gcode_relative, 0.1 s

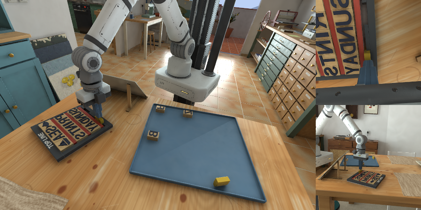R 612 -53 57, 0 0 -100, -100 3 0, 0. Base. Camera 865 386 460, -68 -43 -59, -58 81 8

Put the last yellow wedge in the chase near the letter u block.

G91 G1 X-1.4 Y13.3 Z2.1 A0.0 B-0.1 C1.4 S23.0
